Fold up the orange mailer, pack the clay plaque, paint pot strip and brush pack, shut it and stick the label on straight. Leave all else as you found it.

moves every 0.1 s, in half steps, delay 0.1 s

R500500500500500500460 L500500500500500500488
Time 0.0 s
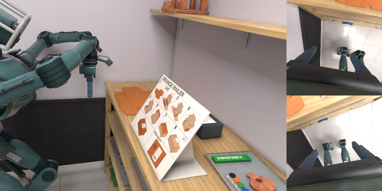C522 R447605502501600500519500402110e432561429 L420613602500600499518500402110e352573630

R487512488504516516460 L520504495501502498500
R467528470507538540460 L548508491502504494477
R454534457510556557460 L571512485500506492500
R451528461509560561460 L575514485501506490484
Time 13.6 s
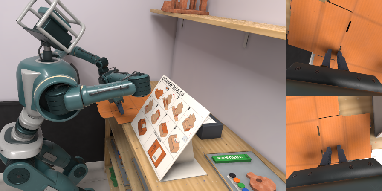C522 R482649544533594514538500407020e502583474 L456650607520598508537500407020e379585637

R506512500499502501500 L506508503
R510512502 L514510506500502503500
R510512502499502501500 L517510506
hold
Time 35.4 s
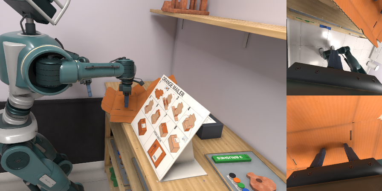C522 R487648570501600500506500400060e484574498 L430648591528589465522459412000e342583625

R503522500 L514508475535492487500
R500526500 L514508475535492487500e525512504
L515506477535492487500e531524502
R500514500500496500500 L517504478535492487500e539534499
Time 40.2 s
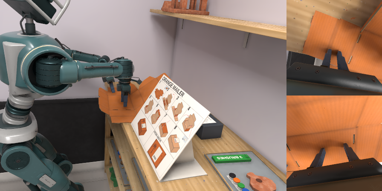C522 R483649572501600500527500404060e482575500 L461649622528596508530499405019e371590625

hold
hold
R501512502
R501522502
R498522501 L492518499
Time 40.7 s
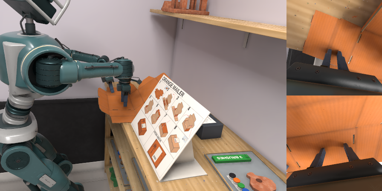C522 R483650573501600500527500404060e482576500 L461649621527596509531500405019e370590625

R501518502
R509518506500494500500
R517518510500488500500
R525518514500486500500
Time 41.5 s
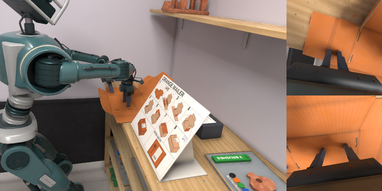C522 R487650576501600500538500407059e479578503 L460649621527596509531500405019e370590625

R515518504 L496518501500500503500
hold
hold
R504522499
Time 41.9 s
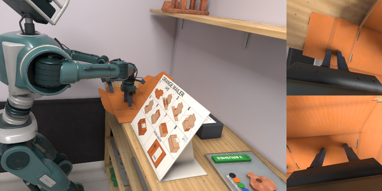C522 R488650577500600500541500409059e478578505 L460649621527596509531500405019e370590625

R497526500 L494512499498500504497
R496528498 L488482494498502504500
L481448484498502504491
L470426468497504502500
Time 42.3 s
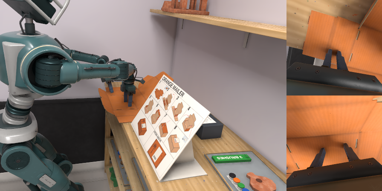C522 R488650577502600501541500409059e479578504 L459648620526596508531499405016e370589625

L457436450495508503492
L449456438494508502500e459474507
L447472432
L445490429499502496500
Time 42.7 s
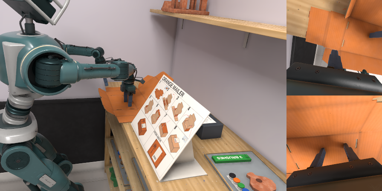C522 R488650577502600501541500409059e479578504 L450635611525597504527497404000e363584627

L446508423500502493500
L451522424501500492500
L460534430504500488500
L480554441507500483500
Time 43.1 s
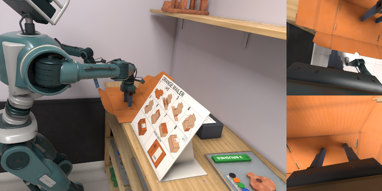C522 R488650577502600501541500409059e479578504 L439635595530595505526497403000e355583627

L502568454508498477500
L532552472509498471500
L549520490511500470500
L548486502506502484500
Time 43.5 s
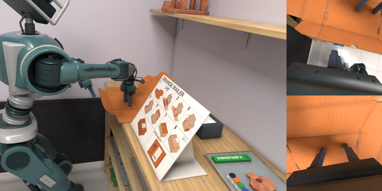C522 R488650577502600501541500409059e479578504 L438646585545589511527499404000e354591625

L539464509496502498500
L538458515489504508500e526474509
L543464516484506512500e529474509
L550472516479510512500
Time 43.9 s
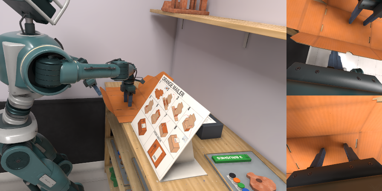C522 R488650577502600501541500409059e479578504 L446641586549587510525497403000e358590625

L550478516475510513500
L554484518475510513500
L556490517478508511500
L540498511486504505500
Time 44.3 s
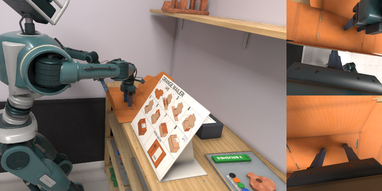C522 R488650577502600501541500409059e479578504 L456635589541591492519483403000e366587626

L513502508494502502500
L478506521492502506500
L451510535486502512500
L440518543479502515500
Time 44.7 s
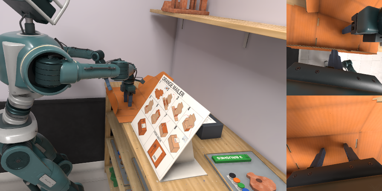C522 R488650577502600501541500409059e479578504 L459635591537592483517476405000e368587626

L441524542474504516500
L447528540472504515500
L452530536470504514500
L455532534469504512500
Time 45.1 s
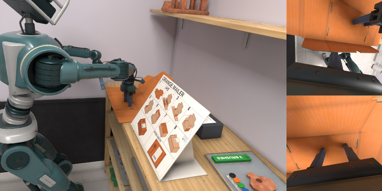C522 R488650577502600501541500409059e479578504 L447638599527590467518461410000e357586626

L457532533469502512500
L457530533469502512500
L462526532473502510500
L476518522483502507500
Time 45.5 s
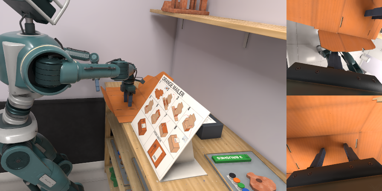C522 R488650577502600501541500409059e479578504 L438644606519582447520444420000e353587626

hold
hold
hold
L518492519503500500500
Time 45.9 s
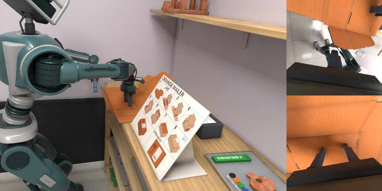C522 R488650577502600501541500409059e479578504 L435646609516579441521438424000e353589625

L535480536504500502500
L551472537510500503500
L556472527513500505500e554488503
L562474515516500506500
